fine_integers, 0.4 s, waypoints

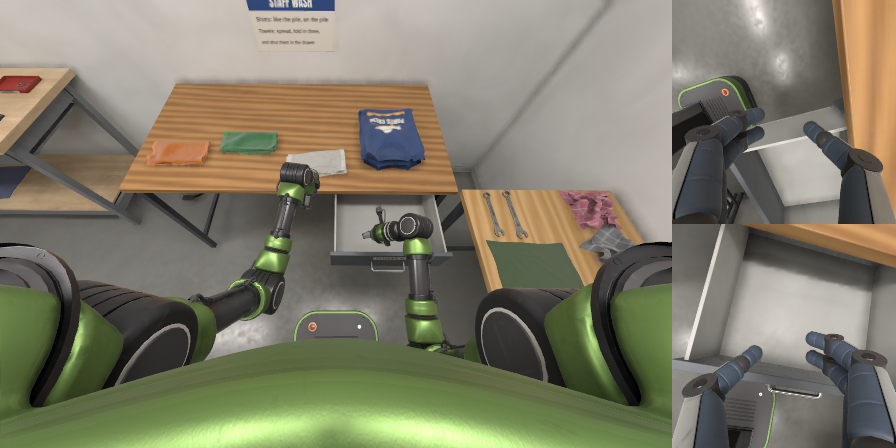R 461 -160 888, 47 -1 -88, 26 -96 15, 47, tips 0 -33 145, 12 32 146, -12 31 146. L 592 100 898, -4 3 -100, 92 -39 -5, 42, tips 0 30 146, 12 -29 147, -12 -29 147. Base. Head 0 63. Camera 96 -1 1663, 45 0 -89, 0 -100 0
46134,-15993,88842,29348,4395,7368,4725,0,-3273,14546,1151,3183,14626,-1152,3142,14643,59242,10012,89808,-25793,-17128,223,4237,0,3040,14565,1152,-2914,14685,-1151,-2900,14659,0,0,0,-16,10994

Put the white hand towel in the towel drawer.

52136,-13598,89659,30881,-2622,4755,4853,0,-3368,14546,1152,3213,14627,-1151,3242,14643,61590,9774,89747,-25546,-16959,593,4372,0,3081,14565,1152,-2960,14684,-1151,-3015,14659,1,-2,-2,-21,10995
